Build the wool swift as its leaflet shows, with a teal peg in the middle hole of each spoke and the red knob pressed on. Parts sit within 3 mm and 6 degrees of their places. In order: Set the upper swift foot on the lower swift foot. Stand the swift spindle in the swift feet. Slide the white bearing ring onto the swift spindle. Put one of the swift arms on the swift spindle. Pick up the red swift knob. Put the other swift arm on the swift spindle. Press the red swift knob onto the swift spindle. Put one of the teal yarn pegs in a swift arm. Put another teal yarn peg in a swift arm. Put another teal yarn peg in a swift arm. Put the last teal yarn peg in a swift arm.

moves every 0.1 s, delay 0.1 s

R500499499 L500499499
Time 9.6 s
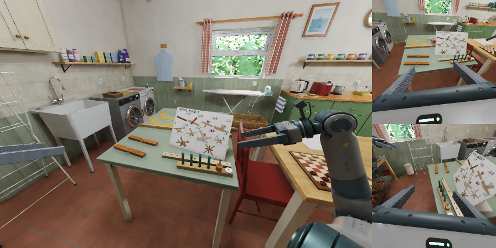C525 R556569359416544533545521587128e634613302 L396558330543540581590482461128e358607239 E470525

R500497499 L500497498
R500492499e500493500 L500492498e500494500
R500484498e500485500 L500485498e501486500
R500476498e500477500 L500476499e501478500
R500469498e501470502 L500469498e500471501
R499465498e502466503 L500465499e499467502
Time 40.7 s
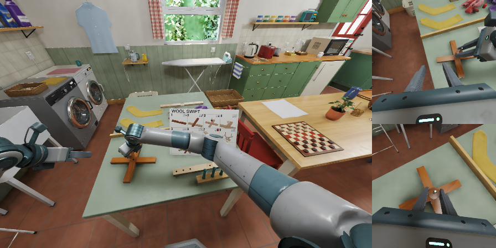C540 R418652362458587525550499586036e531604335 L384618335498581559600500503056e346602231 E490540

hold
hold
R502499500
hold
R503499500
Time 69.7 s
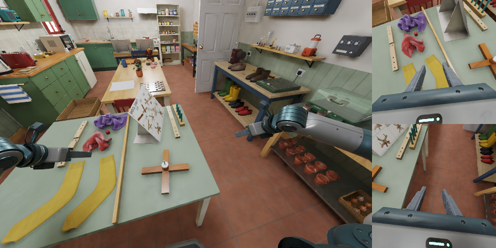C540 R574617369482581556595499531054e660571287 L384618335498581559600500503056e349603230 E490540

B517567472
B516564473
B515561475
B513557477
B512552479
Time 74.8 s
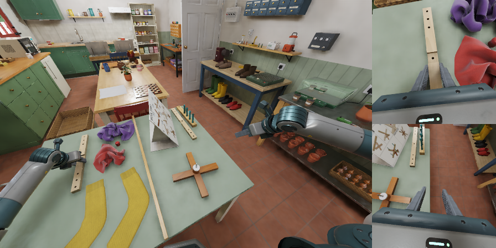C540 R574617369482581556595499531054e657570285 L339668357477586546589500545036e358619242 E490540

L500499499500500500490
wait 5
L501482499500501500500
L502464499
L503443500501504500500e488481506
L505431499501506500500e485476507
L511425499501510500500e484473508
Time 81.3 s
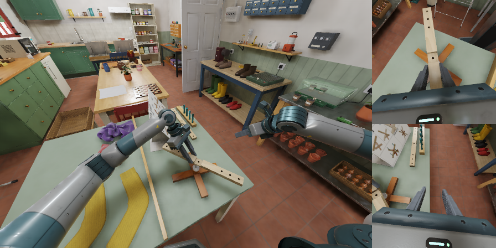C540 R574617368482581556595500531054e656570285 L509642346545586477453500412036e414609311 E490540

L496498498
hold
hold
hold
hold
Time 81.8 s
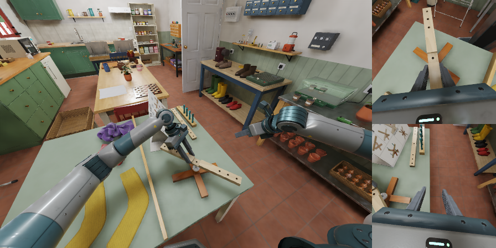C540 R574617368482581556595500531054e657570285 L507641346545586476454500411036e412609311 E490540

L498498498
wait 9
L499500499500500499500
L500502500
L500504500
L500506499e503507497
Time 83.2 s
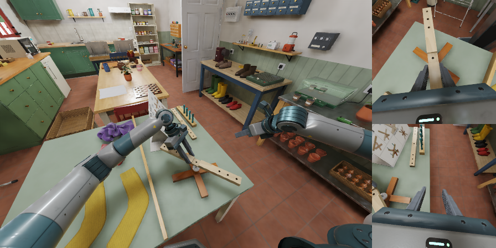C540 R574617368482581556595500531054e657570285 L507642345546586476454500411036e412609311 E490540

L499508499
L499509499
L499513499
L499516499
L499519499
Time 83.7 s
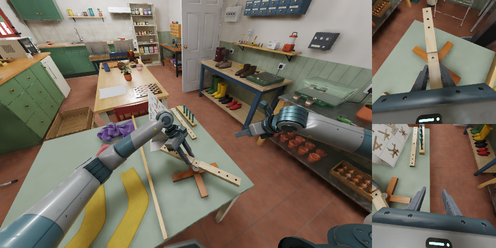C540 R574617368482581556595500531054e657570285 L507645346546586476454500411036e413611310 E490540

L499519499
L500515499
L500511499
hold
hold
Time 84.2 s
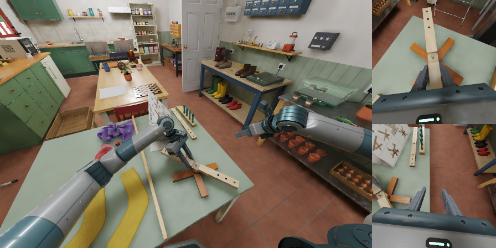C540 R574617368482581556595500531054e657570285 L507652346546586476454500411036e413614308 E490540

hold
hold
hold
L499500498501500500521
hold
hold
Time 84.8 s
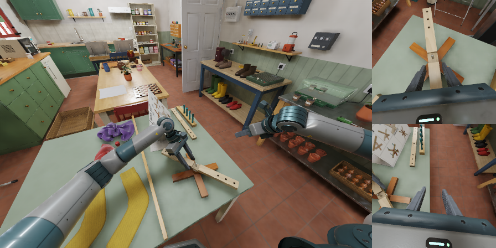C540 R574617368482581556595500531054e657570285 L507653346546586476454500411057e413614308 E490540

L499499499
L499497499
L498486499500498500500
L493474498500495500500
L480471496500488499500
L465476493500481499500
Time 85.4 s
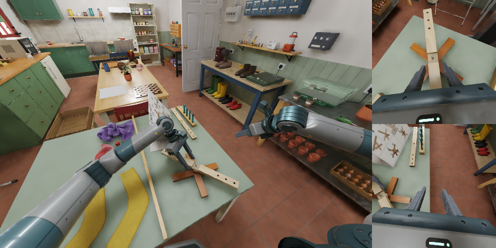C540 R574617368482581556595500531054e656570285 L506650346546586478456501410057e412613308 E490540

L449485492500476499500e448509470
L439490492500474499500
L432494494500473499500
L429496495500473499500
L426498498500473499500
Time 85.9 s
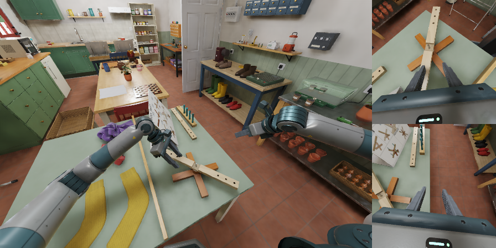C540 R574617369482581556595500531054e657570285 L489644344552585493484501401057e393615297 E490540

L425499501500474499500
L424501506500473499500
L424502510500473499500
L425502514500473499500
L425503518500473499500e467494458
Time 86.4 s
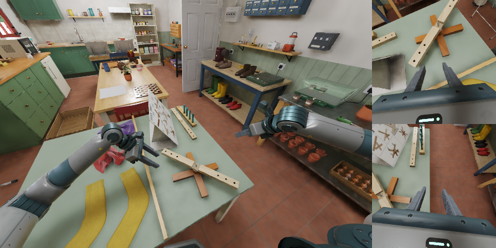C540 R574617369482581556595500531054e657570285 L460644345552585512520502402057e371615278 E490540

L426504522500473499500
L427504526501473499500
L428504530501473500500
L429505533501473500500
L431505538501473500500
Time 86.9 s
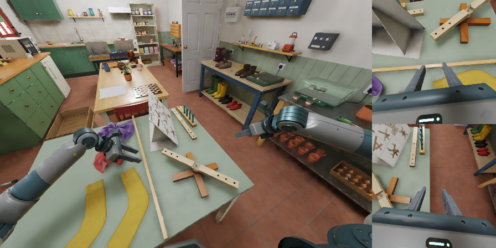C540 R574617369482581556595500531054e657570285 L432645354546584530553501415057e360612263 E490540

L433506541500472500500
L435507545500472500500
L437507548501472500500
L440507550501473500500
L442508552501473500500
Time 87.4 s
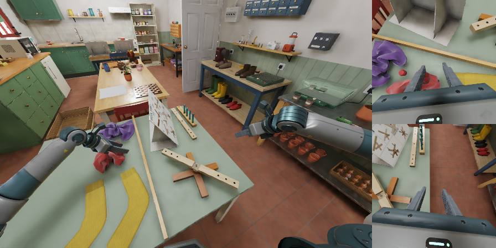C540 R574617369482581556595500531054e657570285 L406648370533584544580500440057e358610261 E490540

L446508553501472500500
L450510552501472500500
L458511547501473500500
L466511539501475500500
L478508525501482500500
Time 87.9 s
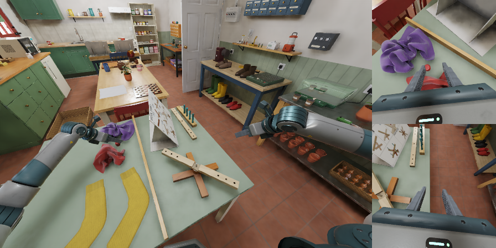C540 R574617369482581556595499531054e657570285 L385652390516583553596499472057e363611271 E490540

hold
L496501505501495501500
hold
hold
hold
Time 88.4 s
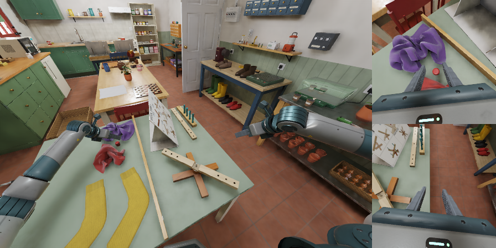C540 R574617369482581556595500531054e657570285 L380654396507583555599499488057e366611275 E490540

L501513499
L502526499
L502535499
L501534499
L501524499
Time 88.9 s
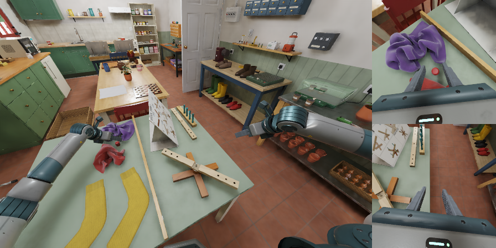C540 R574617369482581556595500531054e657570285 L380660396507583555599500488057e368614274 E490540

hold
hold
L500501498500500500460
L500500498500500500460
L500499499500500500460
